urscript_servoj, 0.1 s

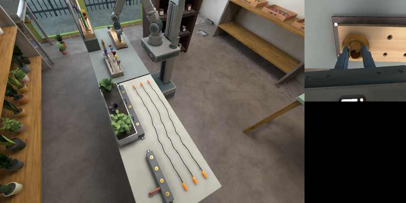R joints 48 24 16 127 -12 31 -26, 382 -221 77, 0 0 -100, 6 -100 0, 28. Torso joints 550. Base. Camera 712 1116 873, -28 -48 -83, -88 47 4
servoj([0.8419, 0.4164, 0.2776, 2.2157, -0.2148, 0.5352, -0.4584])
rq_move(190)
set_torso([0.550])
set_base([0.000, 0.000, 0.0000])

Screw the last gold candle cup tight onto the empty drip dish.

servoj([0.6997, 0.4068, 0.1201, 2.2134, -0.1102, 0.5313, -0.0010])
rq_move(202)
set_base([0.000, 0.000, -0.0002])
